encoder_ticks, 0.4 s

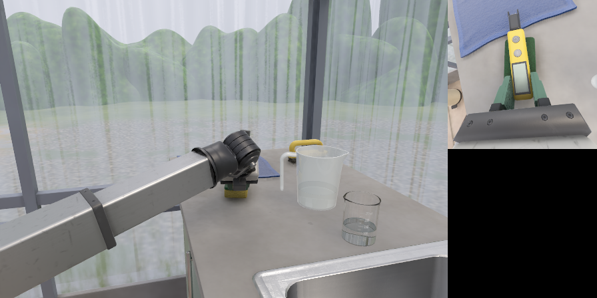R joints 22 101 161 198 37 -73 -55, 871 -258 962, 61 38 -70, 53 -85 0, 31. Camera 152 -662 1288, 82 51 -27, 53 -85 -2
2295,3197,161,198,2469,1212,1419,31

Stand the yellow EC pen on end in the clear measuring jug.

2295,3247,184,220,2433,1122,1426,21
